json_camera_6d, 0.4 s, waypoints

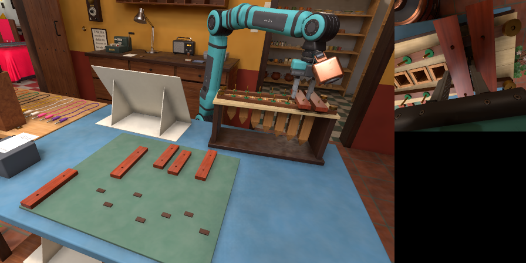R 379 -132 786, -5 88 47, 97 15 -18, 38. Base. Camera 1248, 4 -88 -47
{"arm": {"position": [0.379, -0.132, 0.786], "rotation": [0.232, -0.447, 0.864, 0.971, 0.151, -0.183], "gripper": 0.038}, "base": [0.000, 0.000, 0.000]}

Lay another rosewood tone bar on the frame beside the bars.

{"arm": {"position": [0.322, -0.168, 0.751], "rotation": [0.240, -0.446, 0.862, 0.969, 0.156, -0.189], "gripper": 0.048}, "base": [0.000, 0.000, 0.000]}
